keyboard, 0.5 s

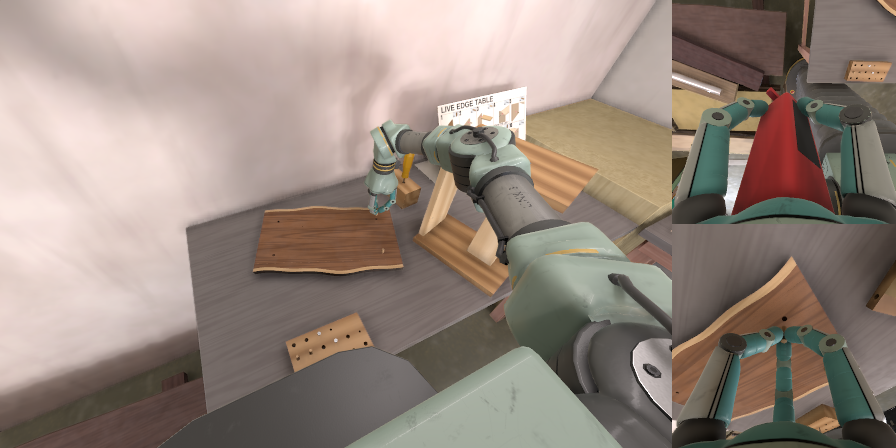R 131 595 620, 0 100 -1, 42 -1 -91, 4, tips 0 -10 146, 8 5 146, -8 5 146. L -405 171 122, -2 100 1, 58 0 82, 39, tips 0 24 145, 19 -17 146, -31 -9 146. Base. Head -24 47. Camera 1533, 0 73 68, 100 0 0

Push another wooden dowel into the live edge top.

R> d1 f3 w1 x4 L> x15 thumb -1 0 0 index 1 1 0 middle 0 -1 0
